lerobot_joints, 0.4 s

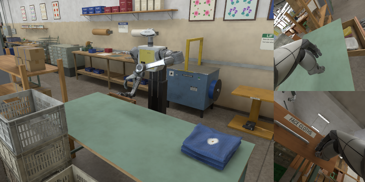R joints -35 13 -18 84 16 55 -9, 321 -314 692, 91 0 -42, 42 0 91, 3, tips 17 41 134, 24 59 135, 6 61 135, -11 61 131. L joints 78 70 -87 124 75 -36 17, 580 156 1010, 1 0 -100, -50 87 0, 42, tips 14 -22 134, 24 -79 135, 6 -80 135, -11 -80 131. Torso joints 768. Base. Camera 1885 1365 1600, -71 -62 -33, -65 76 -1
{"right_j1.pos": -34.6, "right_j2.pos": 13.2, "right_j3.pos": -18.1, "right_j4.pos": 84.2, "right_j5.pos": 16.1, "right_j6.pos": 54.9, "right_j7.pos": -8.5, "right_grip.pos": 3, "right_thumb_x.pos": 16.9, "right_thumb_y.pos": 40.5, "right_thumb_z.pos": 134.3, "right_index_x.pos": 24.3, "right_index_y.pos": 58.5, "right_index_z.pos": 135.3, "right_middle_x.pos": 6.4, "right_middle_y.pos": 60.9, "right_middle_z.pos": 135.3, "right_ring_x.pos": -11.1, "right_ring_y.pos": 61.5, "right_ring_z.pos": 131.1, "left_j1.pos": 77.7, "left_j2.pos": 70.0, "left_j3.pos": -87.2, "left_j4.pos": 124.1, "left_j5.pos": 74.9, "left_j6.pos": -36.0, "left_j7.pos": 16.6, "left_grip.pos": 40, "left_thumb_x.pos": 13.9, "left_thumb_y.pos": -21.7, "left_thumb_z.pos": 133.8, "left_index_x.pos": 24.4, "left_index_y.pos": -79.5, "left_index_z.pos": 135.3, "left_middle_x.pos": 6.4, "left_middle_y.pos": -79.8, "left_middle_z.pos": 135.3, "left_ring_x.pos": -11.3, "left_ring_y.pos": -80.2, "left_ring_z.pos": 131.5, "t1.pos": 768.4, "forward.pos": 0.0, "left.pos": 0.0, "turn_left.pos": 0.0}

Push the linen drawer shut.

{"right_j1.pos": -30.0, "right_j2.pos": 12.8, "right_j3.pos": -17.6, "right_j4.pos": 83.9, "right_j5.pos": 17.5, "right_j6.pos": 50.9, "right_j7.pos": -9.6, "right_grip.pos": 12, "right_thumb_x.pos": 17.1, "right_thumb_y.pos": 40.6, "right_thumb_z.pos": 134.3, "right_index_x.pos": 27.6, "right_index_y.pos": 72.4, "right_index_z.pos": 138.0, "right_middle_x.pos": 6.9, "right_middle_y.pos": 66.2, "right_middle_z.pos": 137.5, "right_ring_x.pos": -11.1, "right_ring_y.pos": 62.2, "right_ring_z.pos": 131.1, "left_j1.pos": 77.8, "left_j2.pos": 70.0, "left_j3.pos": -87.2, "left_j4.pos": 124.0, "left_j5.pos": 75.2, "left_j6.pos": -36.0, "left_j7.pos": 16.4, "left_grip.pos": 40, "left_thumb_x.pos": 13.4, "left_thumb_y.pos": -21.0, "left_thumb_z.pos": 133.8, "left_index_x.pos": 24.3, "left_index_y.pos": -80.0, "left_index_z.pos": 135.3, "left_middle_x.pos": 6.4, "left_middle_y.pos": -79.8, "left_middle_z.pos": 135.4, "left_ring_x.pos": -11.3, "left_ring_y.pos": -80.4, "left_ring_z.pos": 131.5, "t1.pos": 767.7, "forward.pos": -0.2, "left.pos": 0.0, "turn_left.pos": 0.0}
